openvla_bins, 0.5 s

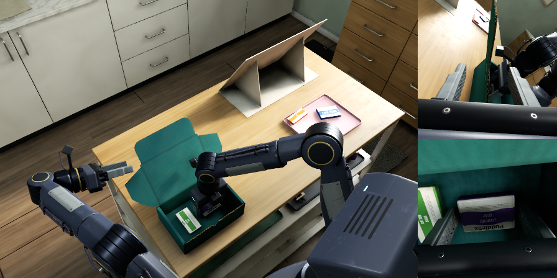R 0 220 1178, 0 63 77, 81 -46 37, 79. L -242 82 1050, 87 -22 44, 48 13 -87, 56. Base. Camera 1928, 0 -63 -77

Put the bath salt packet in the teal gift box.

133 96 90 128 128 128 183 128 128 128 128 128 128 129 128 128 128
